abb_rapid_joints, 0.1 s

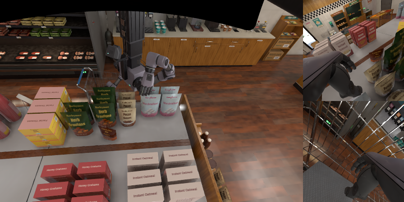R joints -37 27 81 -1 -72 134, 33 -556 693, -7 5 -100, -56 -83 0, 50, tips 15 14 124, 23 79 125, 5 79 125, -14 80 122, -35 80 109. L joints 28 144 67 -54 101 -148, 251 487 1659, 13 -21 -97, -64 -76 8, 50, tips 15 -14 125, 23 -79 126, 5 -80 125, -14 -80 122, -35 -80 109. Torso joints 542. Base. Camera 701 1084 2407, -45 -48 -75, -78 62 7
T_ROB_R: MoveAbsJ [-37.3,27.0,81.1,-0.9,-71.5,134.2], vmax, fine, tool0;
T_ROB_R: g_MoveTo 50.1;
T_ROB_R: Set_thumb [15.2,14.1,124.2];
T_ROB_R: Set_index [23.4,78.9,125.3];
T_ROB_R: Set_middle [5.0,79.4,125.1];
T_ROB_R: Set_ring [-13.7,79.9,121.8];
T_ROB_R: Set_little [-35.0,80.1,109.2];
T_ROB_L: MoveAbsJ [27.7,143.8,66.8,-54.3,100.8,-147.6], vmax, fine, tool0;
T_ROB_L: g_MoveTo 50.2;
T_ROB_L: Set_thumb [14.8,-14.2,124.6];
T_ROB_L: Set_index [23.4,-79.2,125.6];
T_ROB_L: Set_middle [5.0,-79.5,125.1];
T_ROB_L: Set_ring [-13.7,-79.9,121.7];
T_ROB_L: Set_little [-35.0,-80.0,109.2];
Set_torso [541.8];
Set_base [0.0,0.0,0.0];

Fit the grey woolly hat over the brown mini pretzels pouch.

T_ROB_R: MoveAbsJ [-36.8,26.9,80.4,-0.9,-71.3,134.1], vmax, fine, tool0;
T_ROB_R: g_MoveTo 49.9;
T_ROB_R: Set_thumb [15.3,13.8,124.6];
T_ROB_R: Set_index [23.2,78.9,125.3];
T_ROB_R: Set_middle [5.0,79.2,125.8];
T_ROB_R: Set_ring [-14.2,79.7,121.8];
T_ROB_R: Set_little [-35.1,80.6,109.4];
T_ROB_L: Set_thumb [14.8,-13.9,124.7];
T_ROB_L: Set_index [23.2,-78.9,125.3];
T_ROB_L: Set_middle [5.0,-79.0,125.8];
T_ROB_L: Set_ring [-14.2,-79.9,121.7];
T_ROB_L: Set_little [-35.1,-80.5,109.4];
Set_base [-0.1,0.0,0.0];
